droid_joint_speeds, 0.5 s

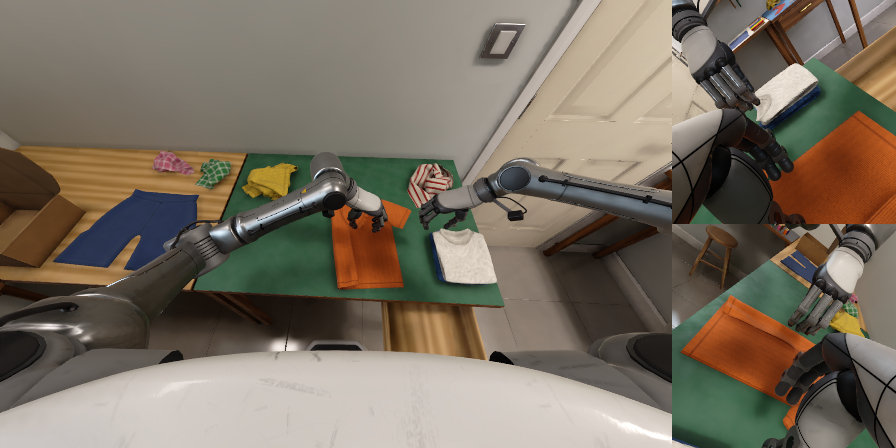R joints 41 79 -60 118 104 -45 -49, 500 -306 932, 0 1 -100, 13 99 1, 43, tips 14 21 134, 24 81 135, 7 80 135, -11 81 131. L joints 42 20 -53 110 58 -74 -15, 501 -89 923, 1 0 -100, 3 100 0, 43, tips 14 -21 134, 25 -80 136, 6 -81 135, -11 -81 131. Torso joints 811. Base. Head 0 56. Camera 126 -2 1497, 56 0 -83, 0 -100 0

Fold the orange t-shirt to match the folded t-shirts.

[0.16, -0.34, 0.00, -0.45, -0.05, -0.14, 0.04, 0.58, 0.000, 0.000, 0.000, 0.000, 0.000, 0.000, 0.000, 0.000, 0.000, 0.000, 0.000, 0.000, -0.14, -0.11, -0.21, 0.23, -0.35, -0.08, 0.32, 0.58, 0.000, 0.000, 0.000, 0.000, 0.000, 0.000, 0.000, 0.000, 0.000, 0.000, 0.000, 0.000, 0.000, 0.000, 0.000, 0.000, 0.00, 0.00]
